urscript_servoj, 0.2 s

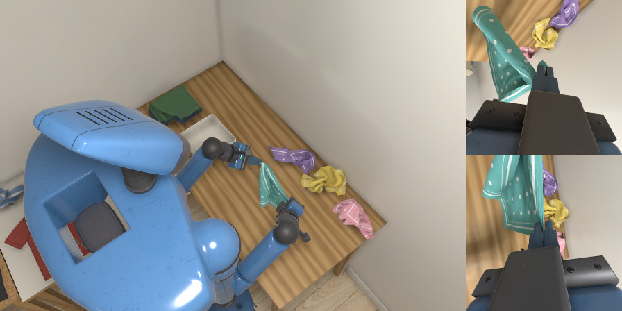R joints 4 -7 144 32 -95 -89, 449 -126 1074, 59 48 -64, 74 -3 67, 6. L joints -16 -5 145 6 -95 135, 455 84 1076, 65 -29 -70, 73 51 46, 2. Torso joints 713. Base. Camera -26 -515 2378, 28 44 -85, 80 -60 -5
servoj([0.0762, -0.1221, 2.5084, 0.5554, -1.6580, -1.5515]) # right
rq_move(240) # right
servoj([-0.2800, -0.0805, 2.5285, 0.1045, -1.6587, 2.3530]) # left
rq_move(249) # left
set_torso([0.713])
set_base([0.000, 0.000, 0.0000])

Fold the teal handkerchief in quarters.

servoj([0.0776, -0.1391, 2.5200, 0.5563, -1.6547, -1.5548]) # right
rq_move(255) # right
servoj([-0.2733, -0.0626, 2.5292, 0.1228, -1.7202, 2.5036]) # left
rq_move(247) # left
